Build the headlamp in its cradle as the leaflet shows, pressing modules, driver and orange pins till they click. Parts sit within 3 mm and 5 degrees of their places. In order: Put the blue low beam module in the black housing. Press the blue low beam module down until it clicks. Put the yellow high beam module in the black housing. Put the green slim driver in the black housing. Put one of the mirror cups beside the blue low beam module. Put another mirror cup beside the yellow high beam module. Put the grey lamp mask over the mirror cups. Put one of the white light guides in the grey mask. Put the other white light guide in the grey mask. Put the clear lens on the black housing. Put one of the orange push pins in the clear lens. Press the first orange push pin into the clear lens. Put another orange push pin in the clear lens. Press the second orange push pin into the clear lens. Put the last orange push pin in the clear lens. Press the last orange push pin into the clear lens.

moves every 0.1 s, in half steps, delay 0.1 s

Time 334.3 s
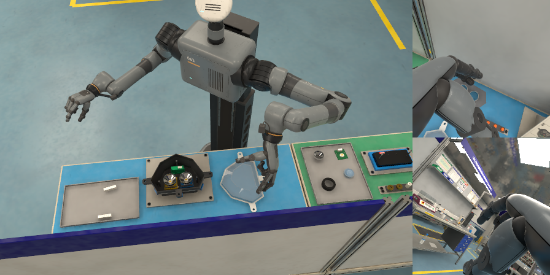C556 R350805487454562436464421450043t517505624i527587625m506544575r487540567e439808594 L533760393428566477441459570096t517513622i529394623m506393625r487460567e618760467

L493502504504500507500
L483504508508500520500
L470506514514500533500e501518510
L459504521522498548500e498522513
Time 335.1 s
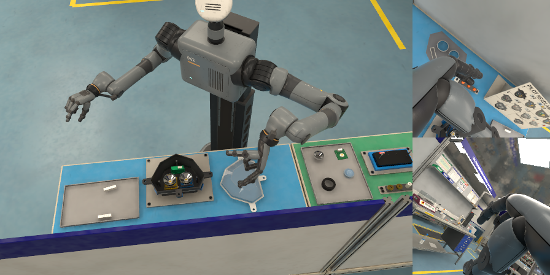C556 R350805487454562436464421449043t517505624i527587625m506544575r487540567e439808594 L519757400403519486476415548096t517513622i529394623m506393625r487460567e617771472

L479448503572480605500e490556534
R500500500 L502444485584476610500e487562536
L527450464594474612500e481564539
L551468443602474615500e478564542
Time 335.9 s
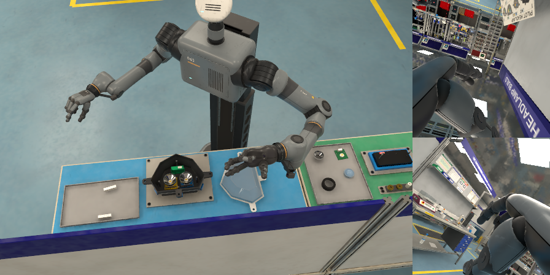C556 R350805487454562436464421449043t517505624i527587625m506544575r487540567e439808594 L534746380469463412595497468096t517513622i529394623m506393625r487460567e609795487

L561628442609484601500e464548544
L541642459602488594500
L522644477594490582500
L507636493583492570500
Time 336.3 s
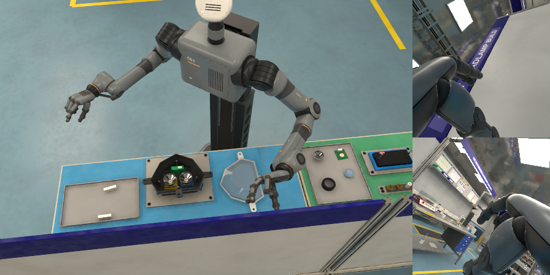C556 R350805487454562436464421449043t517505624i527587625m506544575r487540567e439808594 L546776368484524404568573507096t517513622i529394623m506393625r487460567e601803495

L494618505571494560500
L488596511557496548500
L487570512542496534500
L490544509525498521500
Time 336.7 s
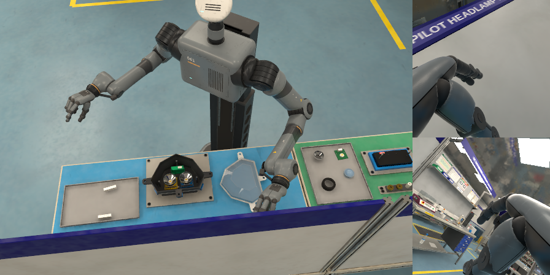C556 R350805487454562436464421449043t517505624i527587625m506544575r487540567e439808594 L544801370469558425533581549096t517513622i529394623m506393625r487460567e597807500

L496518504511498509500
L499506501504500502500
hold
hold
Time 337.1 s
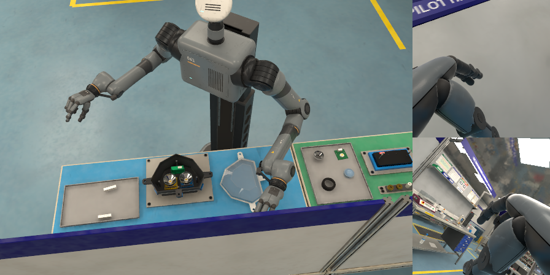C556 R350805487454562436464421449043t517505624i527587625m506544575r487540567e439808594 L543805371465562429527579555096t517513622i529394623m506393625r487460567e596807500

Lt500499500m500501500
L500502497505508493500t500494502i499506501m500506500
L500504494508516488500t500489502i499511501m500512500
L503508492509522483500t500486502i499511501m500512500
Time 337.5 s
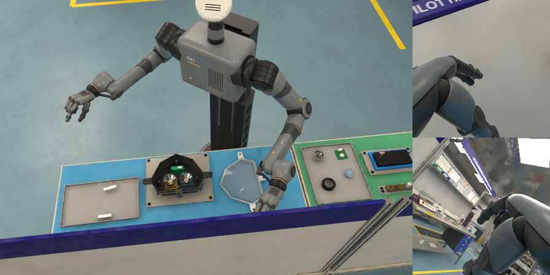C556 R350805487454562436464421450043t517505624i527587625m506544575r487540567e439808594 L543806371465564432532577556096t517510623i529398624m506396625r487460567e603801497

L503510489512526481500t500489500i499512500m500512500
L502510490512526481500t500491499i499512500m500512500
L499510490512526481500t500491499i499511500m500512500
L498510491512526481500t500488500i499511500m500512500
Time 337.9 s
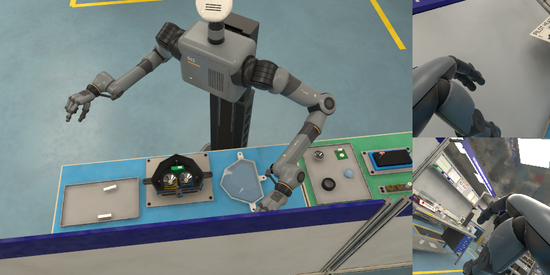C556 R351805486454562436464421449043t517505624i527587625m506544575r487540567e439808594 L543808369463574445552566554066t517495624i527414625m506412625r487460567e618776483

L498510491512526481500t500487500i499512500m500512500
L499512490512528481500t500489500i499510500m500510500
L499514490512528481500t500492500i500505500m500505500e473368417
Re503504497 L498518491512526481500t500498500i500502500m500503500e457384420
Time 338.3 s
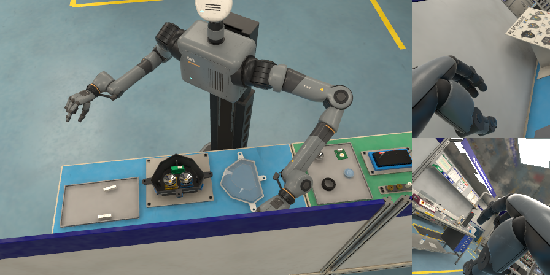C556 R350805487454562436464421450043t517505624i527587625m506544575r487540567e439807594 L543811367464584459571553546039t517482624i526427625m506426625r487460567e618747466

L496516490512524481500t500498500i500501500e449412430
L499512490509520483500t500497499i500504499m500503499r500500499e463462450
L502506490506516486500t500499500i500501500m500501500e484500474
L502512496506516489500
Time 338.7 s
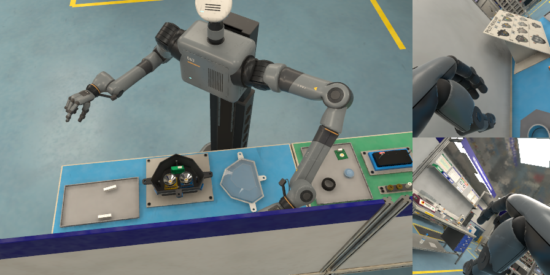C556 R350805487454562436464422449043t517505624i527587625m506544575r487540567e440808594 L543814365470591471584539537033t517478623i526429624m506429624r487460567e610737455

L500516497509518489500m500499500
L497522494511522485500i500499500m500499500r500500501
L495530491512524481500
L495536491512526481500
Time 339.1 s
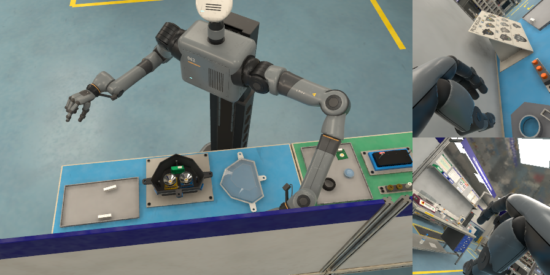C556 R351805487454562436464421449043t517505624i527587625m506544575r487540567e440808594 L543818365476595481592528526034t517479624i526428625m506428624r487460567e608745449

L498538491512526481500
L498544491511526479500
L498552491511526479500
L496558493509522483500
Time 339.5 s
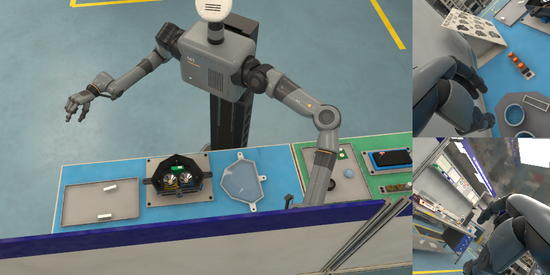C556 R350805487454562436464421449043t517505624i527587625m506544575r487540567e440808594 L543828363488599493599512509035t517479624i526428625m506428624r487460567e600756440

L497560494508516488500
L497562497505510490500
L499558499503506494500
L500552500
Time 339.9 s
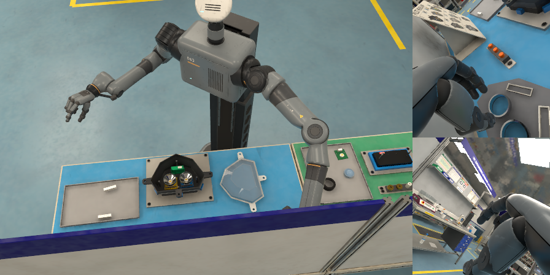C556 R350805487454562436464421449043t517505624i527587625m506544575r487540567e440808594 L542842362497600500600503498035t517479624i526428625m506428624r487460567e592765435

L500544500
L500538500
L500530500
hold
